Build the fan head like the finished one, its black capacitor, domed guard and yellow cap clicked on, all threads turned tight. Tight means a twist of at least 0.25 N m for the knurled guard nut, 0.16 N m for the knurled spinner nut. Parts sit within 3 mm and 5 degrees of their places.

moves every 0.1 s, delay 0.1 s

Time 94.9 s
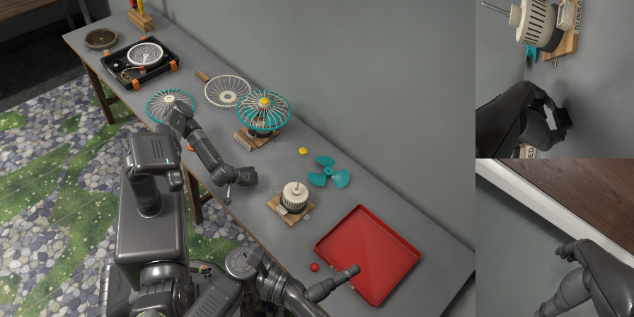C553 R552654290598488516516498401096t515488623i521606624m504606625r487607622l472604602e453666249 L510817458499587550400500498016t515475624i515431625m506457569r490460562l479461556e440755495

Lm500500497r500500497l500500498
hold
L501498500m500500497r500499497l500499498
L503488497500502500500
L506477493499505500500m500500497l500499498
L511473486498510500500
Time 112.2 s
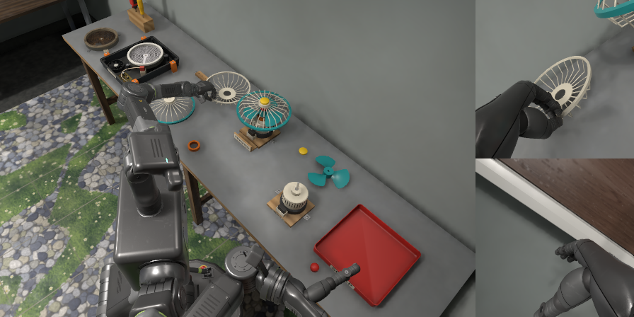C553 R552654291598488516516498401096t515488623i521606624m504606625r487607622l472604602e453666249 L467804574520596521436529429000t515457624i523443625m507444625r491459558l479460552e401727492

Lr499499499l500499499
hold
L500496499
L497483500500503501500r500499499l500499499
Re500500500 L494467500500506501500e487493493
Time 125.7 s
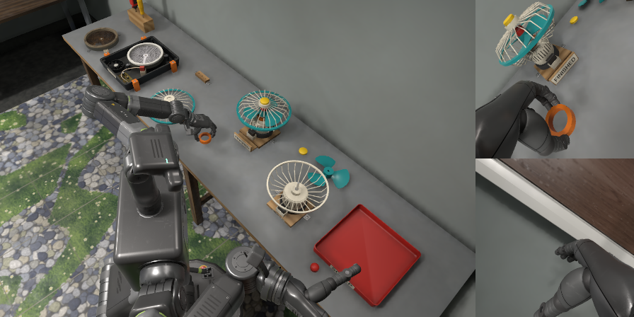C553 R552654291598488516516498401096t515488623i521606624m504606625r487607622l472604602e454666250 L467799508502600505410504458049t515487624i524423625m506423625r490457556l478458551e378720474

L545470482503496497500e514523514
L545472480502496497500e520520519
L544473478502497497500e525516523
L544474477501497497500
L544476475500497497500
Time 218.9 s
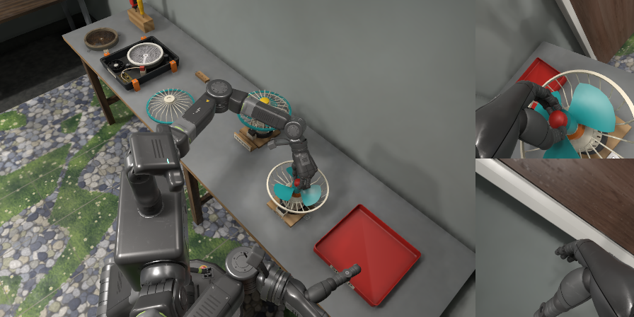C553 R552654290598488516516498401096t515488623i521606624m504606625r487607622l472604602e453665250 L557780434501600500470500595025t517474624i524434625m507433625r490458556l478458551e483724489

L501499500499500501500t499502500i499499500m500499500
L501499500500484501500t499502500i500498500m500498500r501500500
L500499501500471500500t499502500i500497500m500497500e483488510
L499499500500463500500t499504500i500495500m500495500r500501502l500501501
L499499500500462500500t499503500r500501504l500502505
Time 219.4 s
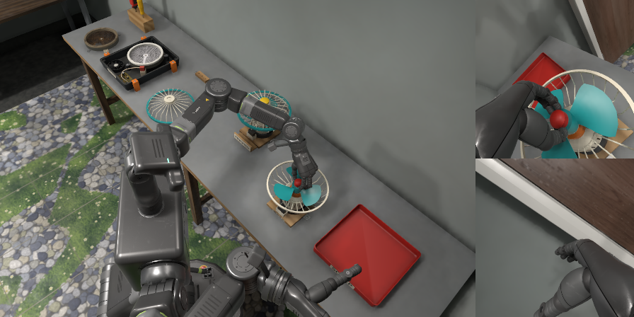C553 R552654291598488516516498401096t515488623i521606624m504606625r487607622l472604602e453665250 L557780434500600500440500580033t516478625i524430625m507430626r491459557l478458551e478721492

L499500499500464500500l500501504
L500499499500465500500r500501506l501501506e496486502
L501499499500465500500t499500500l501501504
L501499499500465500500r500500504
L501499500500464500500r500500502e510496495
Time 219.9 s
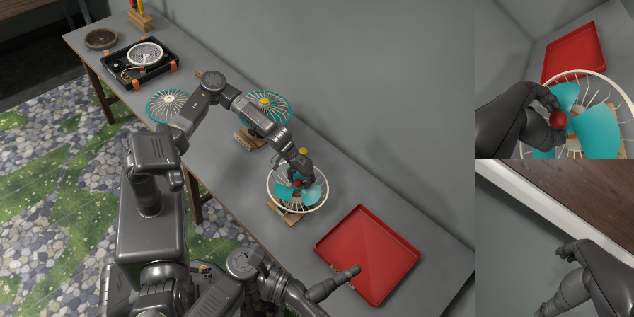C553 R552654290598488516516498401096t515488623i521606624m504606625r487607622l472604602e453665250 L557780434500600500404500528037t515480625i524428625m507427626r490460564l479461558e476716493

L500500500500460500500r500500502l500500501
L501499500500453500500
L501499500500447500500l500500501e535498477
L501499500500445500500
L501500500500445500500e541500465
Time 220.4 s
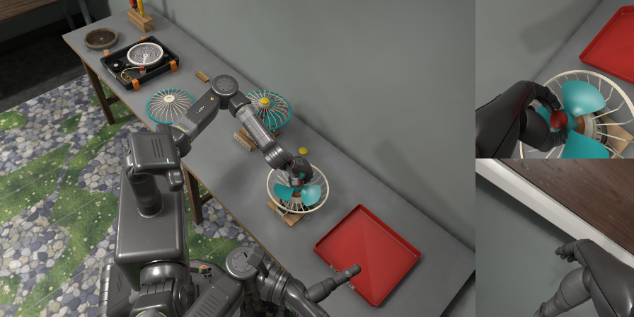C553 R552654290598488516516498401096t515488623i521606624m504606625r487607622l472604602e453665250 L557780434501600500417500444037t515479625i524427625m507427626r490460566l479461560e490715483

Re502502499 L500501500501445500500
L500500500501445501500t500494500i500504501m500506500e534502464
L499501499500445502500e530495463
L500498499500453501500t500494500i500505500m500506500e523492468
L499499500500468500500t500495500i500507500m500506500
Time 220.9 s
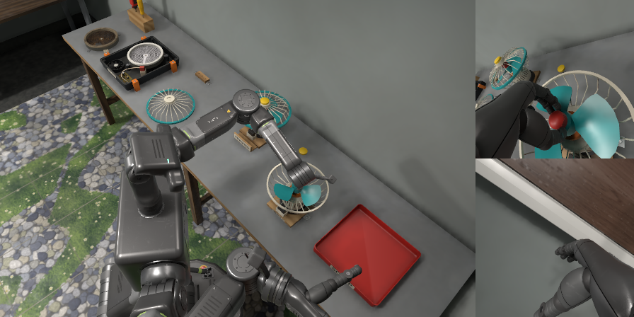C553 R552654290598488516516498401096t515488623i521606624m504606625r487607622l472604602e453666249 L557780434500600501505501400028t515475625i524432626m507431626r490460566l479461560e507714465

L499499500500485500500t500499499i500507499m500501499
L499499501500501500500t501498500i500502500m499503499
L499500501500519500500t502492498i499503499m499505498r500500499l500500499
L500499500500538500500t502485497i499505498m499508498r500500497l500500497
L500499500500550501500t501486496m500506498l501500497e477489529
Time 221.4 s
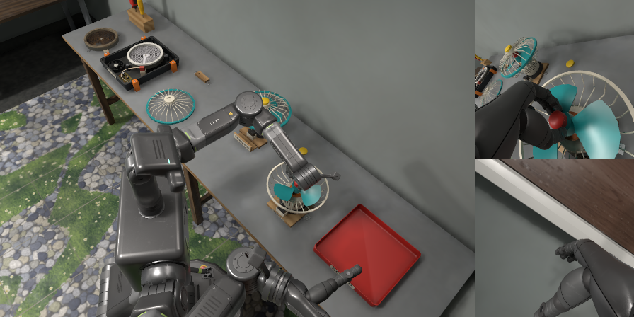C553 R552654290598488516516498401096t515488623i521606624m504606625r487607622l472604602e453666249 L557780434501600501484501401025t516474625i524434626m506433626r490460565l478461559e505713467

L499499501499554500500t500487497i499506498r500500497
L499499501499555500500m500506498r500500497l501499497e465493536
L500499501500554500500t499486496m500507497
L500499501500554500500t499484495i499507498m500508497r500500497e461500532
L500499501500554500500t499482495i499508498r500500497l500500498
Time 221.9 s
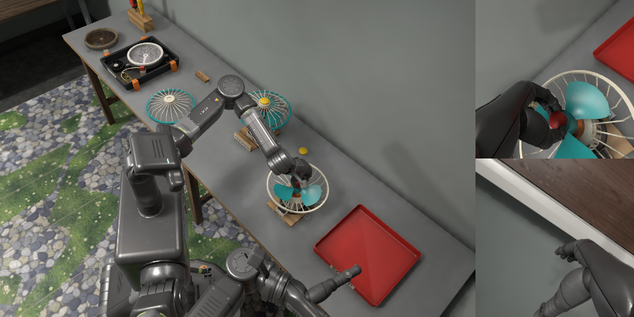C553 R552654290598488516516498401096t515488623i521606624m504606625r487607622l472604602e453666249 L557780434500600500408500460024t516473624i523435625m506434625r491460561l479460555e488711485

L500499501499551499500l500500498
L500499501499543500500t499483495r499499497l500500498e475500515
L500499501499537500500l500499498
L501499501499535500500
L501499501499533500500
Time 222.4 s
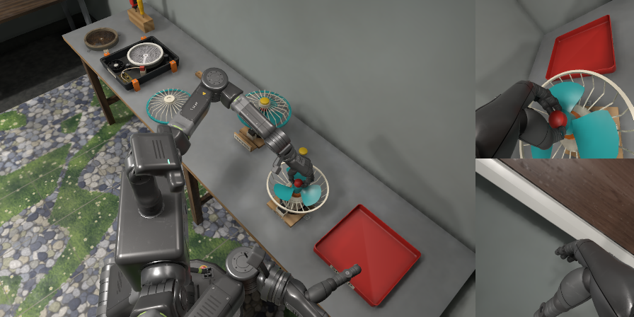C553 R552654290598488516516498401096t515488623i521606624m504606625r487607622l472604602e453666249 L557780434500600500408500538024t515473624i524434625m506433625r490459557l479459552e476711492

L501499501500532500500r500498499l500499499
Re500499500 L502499501500532500500e504515500
L502499501500535500500e508528498
L502499500499539500500e514534494
L501499500499538501500t499490498i499505499m500505499
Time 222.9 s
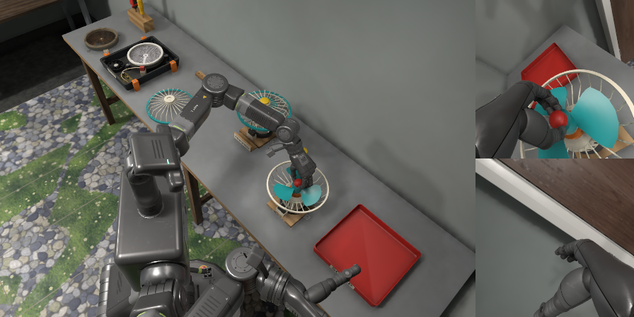C553 R552654290598488516516498401096t515488623i521606624m504606625r487607622l472604602e453666249 L557780434501600500449500586024t516473624i524434625m506434625r490458556l478458551e479722491

L501499500499529501500t500498500i500501500m500501500
L501499500499518501500t500501500i500499500m500499500
Lt499501500i500499500m500498500
L500499500500502501500t499502500i500498500m500498500
L500499499t499502500i500498500m500497500
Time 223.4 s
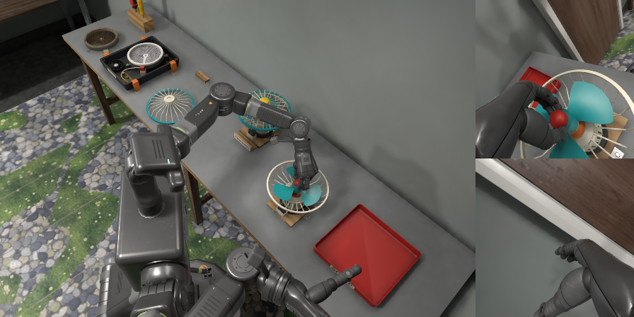C553 R552654290598488516516498401096t515488623i521606624m504606625r487607622l472604602e453666249 L557780434500600499476501597028t516475625i524432626m506431626r490458556l478458551e484725488

Lt499505499i500494499m500495499r500501502l500501502
L500500499500500500500i500495500r500501504l500501503
Lt499503500i500497500m500498500r500503505l501502506
L500499500500498500500r500501506l500501504
L500499500500491500500
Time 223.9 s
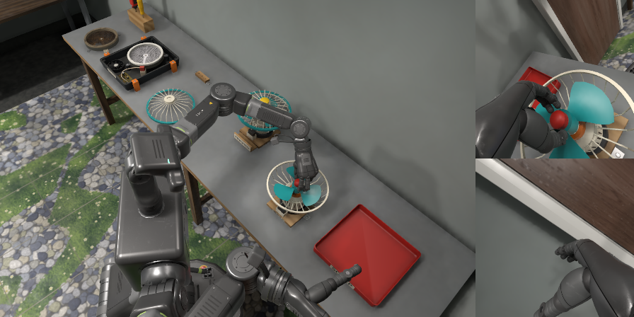C553 R552654290598488516516498401096t515488623i521606624m504606625r487607622l472604602e453666249 L557780434500600499476501597038t515480624i524427626m506427625r490460561l478460556e484725488

L499499500500482500500t500499500r500499503l500500502
L499500501500472500500r500500502
L499500501500465500500r500500502e482486510
L499499500500463500500r500500502l500500502
L500498499500464500500
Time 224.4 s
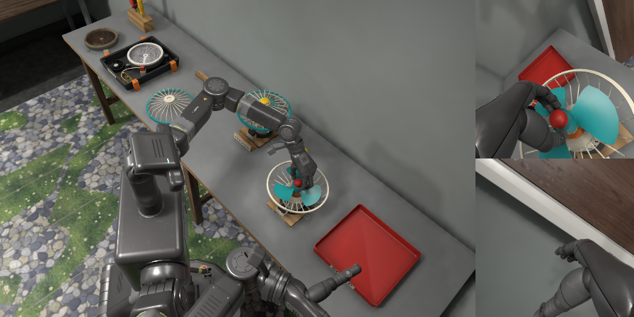C553 R552654291598488516516497401096t515488623i521606624m504606625r487607622l472604602e453665249 L557780434500600500431500572037t515479624i524427626m506427626r490460565l478460558e476720493

L500500499500465500500e494488503
L500499499500465500500l501501501
L500499500500464500500
L501499500500463500500
L501499500500458500500e518498490
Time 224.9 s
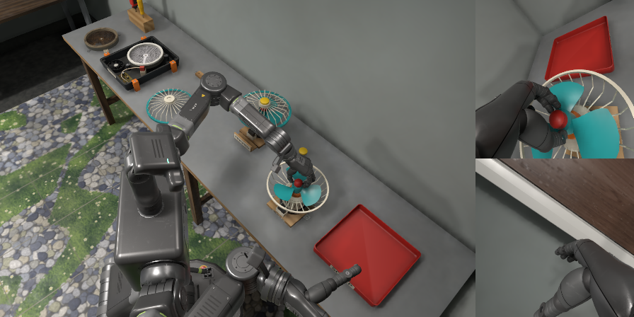C553 R552654290598488516516498401096t515488623i521606624m504606625r487607622l472604602e453666249 L557781434500600500401500515037t515479624i524427626m506427626r490460566l479461560e477717492

L501499500500452500500
L502499500500448499500e535498477
L502500499500445500500
L501499500501445500500
L500500500501444501500e539504464
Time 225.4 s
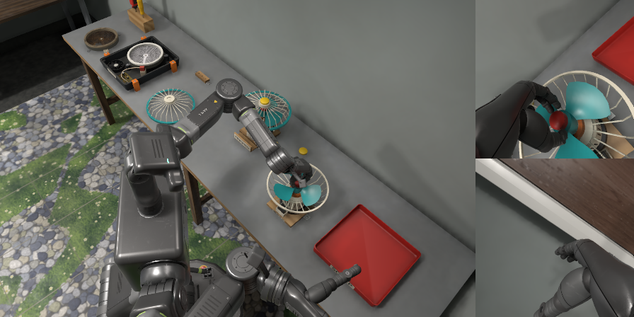C553 R552654290598488516516498401096t515488623i521606624m504606625r487607622l472604602e453666249 L557780434501600500430501429037t515479624i524427626m506427626r490460566l479461560e494717480

L499500500500445501500t500495500i500506500m500506500e535495462
L499500499500445501500e532484459
L500499500500452501500t500495500i500506500m500506500e524485466
L500499500500466501500t500496500i500506500m500506500
L499499501500484500500t500500499i500502500m500502499
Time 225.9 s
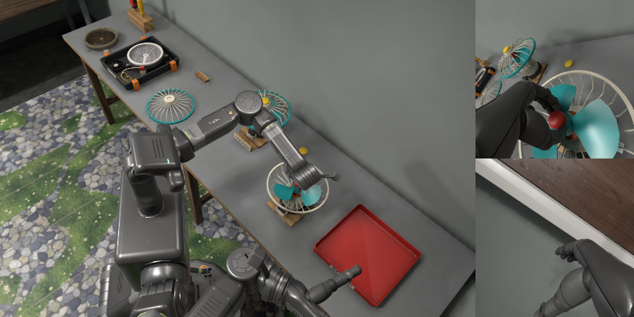C553 R553655290598488516516498401096t515488623i521606624m504606625r487607622l472604602e453666250 L557781434500600501510501401027t515475625i524433626m506432626r490460566l479461560e508714463

L499499501500502500500t501495499i499504499m500504498r500500499l500500499
L499500500500520500500t501489497i498506498m500507497r500500497l500500497
L499499500500538500500t501486497m500507497l501500497e485490520
L499499500500550500500t500489498i499505499m500505498r500500497
L499499501500554500500m500506498r500500497l501499497e471489533
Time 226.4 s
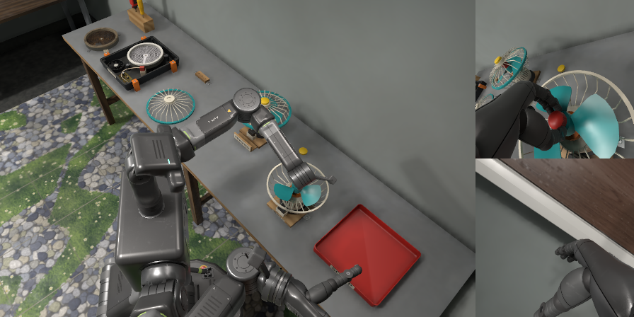C553 R552654290598488516516498401096t515488623i521606624m504606625r487607622l472604602e453666249 L558781434501600501465501406025t516474624i523435626m506433625r490460563l479461557e503711470

L499499501500555500500t500488497i499506498
L499499501500555500500t500486496m500507497r500500497
L499499501499555500500t499485496i499507498r500500497l500500498e460500533
L499499501499555500500l500500498
L499499502500551500500r500499497l500500498
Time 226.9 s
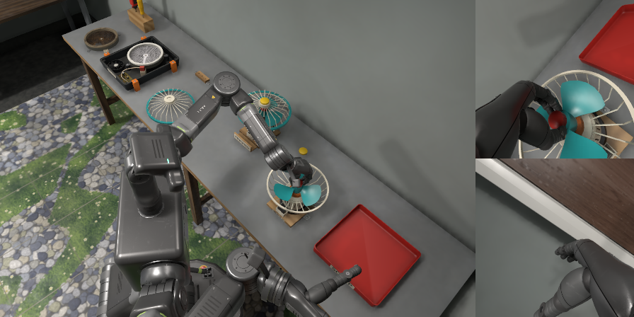C553 R552654290598488516516498401096t515488623i521606624m504606625r487607622l472604602e453666249 L557781434500600500401500489024t516473624i524434625m506433625r490460559l479460553e484710487

L500499502500544500500
L500499502499537500500e485498508
L501499502499535500500t498487496m500508497r499499499l500499499
L501499502499532499500
L502499502499531499500
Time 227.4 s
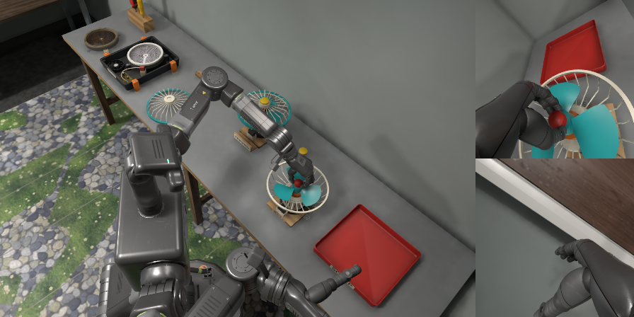C553 R552654290598488516516498401096t515488623i521606624m504606625r487607622l472604602e453666249 L557781434500600500413500549024t516473624i524435625m506433625r490458557l479459552e476710492

Re500499500 L502499502499531500500r500499499l500499499e502521501
L502499501500534500500e507531499
L502499501500538500500e512535495
L502498501499539500500t499491498i500504499m500505499e518533490
L502498501498530501500t500498500i500501500m500501500
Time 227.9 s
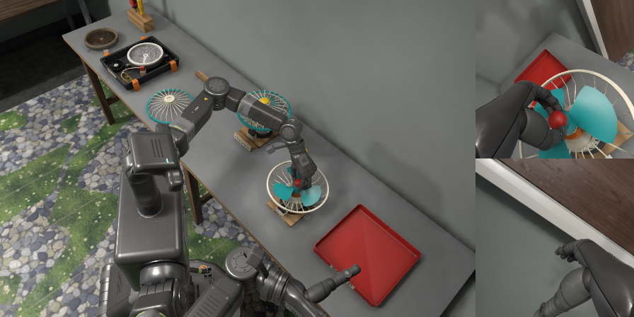C553 R552654290598488516516498401096t515488623i521606624m504606625r487607622l472604602e453666249 L557781434501600500460500592025t516474624i524435625m506433625r490458556l478458551e481725490

L502499501499517501500t500501500i500499500m500499500
L502499500500500500500t499501500i499499500m500498500
L501499500500486500500t498502500i499498500m500498500
L500499501500472500500t499502500i500498500m500497500e484491510
L500499500500463500500t499503500i500496500m500496500
